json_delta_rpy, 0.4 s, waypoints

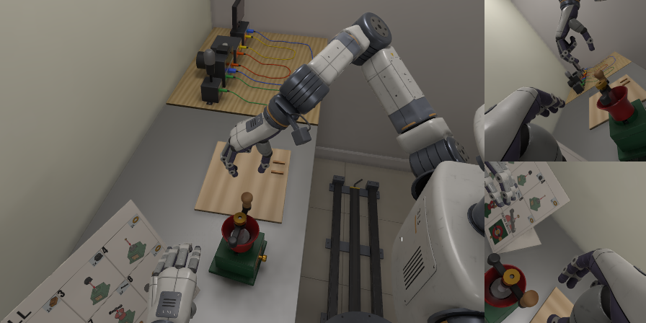R 487 -101 270, 0 0 -100, 96 29 0, 44, tips 15 17 124, 24 76 126, 6 77 126, -10 40 66, -21 40 59. L 538 150 203, 10 -57 -82, -15 80 -58, 96, tips 15 12 123, 21 -106 124, 4 -106 125, -13 -107 122, -28 -104 102. Base. Camera 375 408 835, 17 -67 -72, -97 -24 0

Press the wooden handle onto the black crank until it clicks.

{"right": {"position": {"x": 4.4, "y": -16.4, "z": 14.9}, "grip": 0.45, "thumb": {"thumb_x": 0.1, "thumb_y": -0.6, "thumb_z": -0.8}, "index": {"index_x": -0.2, "index_y": 0.7, "index_z": 0.1}, "middle": {"middle_x": 0.0, "middle_y": 0.1, "middle_z": 0.0}, "ring": {"ring_x": 0.0, "ring_y": 0.1, "ring_z": -0.2}, "little": {"little_x": 0.5, "little_y": -0.4, "little_z": 0.3}}, "left": {"position": {"x": 0.2, "y": -0.2, "z": 0.0}}}
